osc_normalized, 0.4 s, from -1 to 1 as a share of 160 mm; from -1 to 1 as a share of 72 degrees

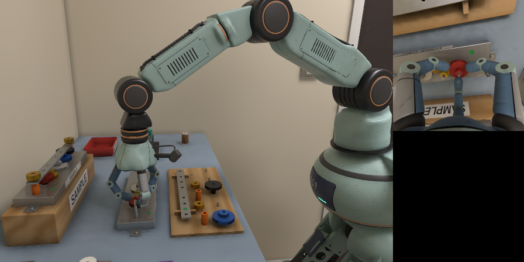R 597 172 886, 1 1 -100, 60 80 1, 32, tips 0 -27 133, 20 12 132, -19 11 132. Base. Camera 507 792 1236, -7 -96 -28, -100 7 1

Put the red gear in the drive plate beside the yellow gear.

[-0.026, 0.007, 0.167, 0.019, -0.046, -0.024, 0.55, 0.000, 0.021, -0.002, 0.004, 0.006, 0.005, 0.000, 0.000, 0.000, 0.000, 0.000, 0.000]
